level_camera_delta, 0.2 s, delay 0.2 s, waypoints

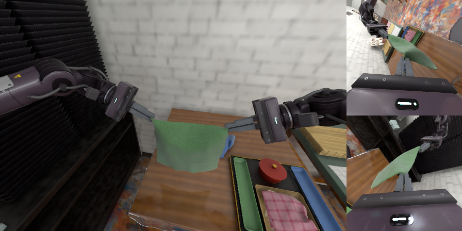R 163 262 299, -88 44 18, -30 -81 50, 2. L -72 256 344, 86 47 -19, -50 80 -32, 2. Base. Head 12 36. Camera 1285, 0 59 81, 100 0 0

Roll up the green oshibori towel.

R500501500499500497501 L501505503500500500501 B500501500
